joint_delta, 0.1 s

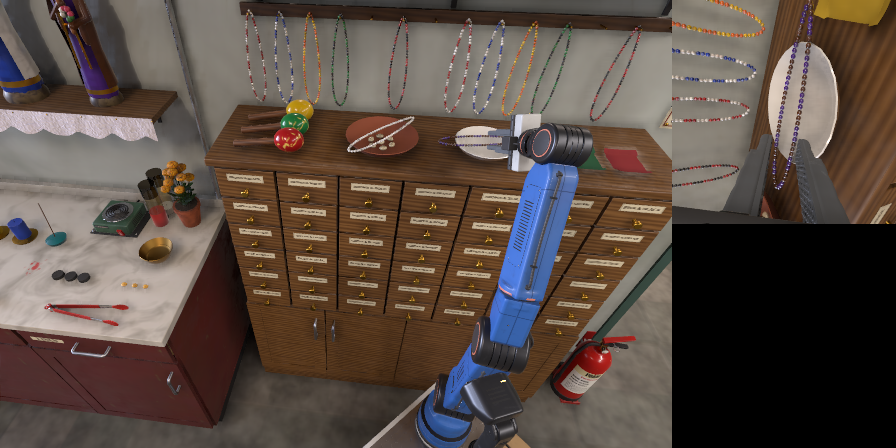R joints 54 -16 45 21 92 80, 528 -259 1476, 75 -44 -49, -41 27 -87, 26. Camera 54 654 2055, 57 -45 -69, -62 -79 0

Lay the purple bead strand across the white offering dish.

R521482516517480490500
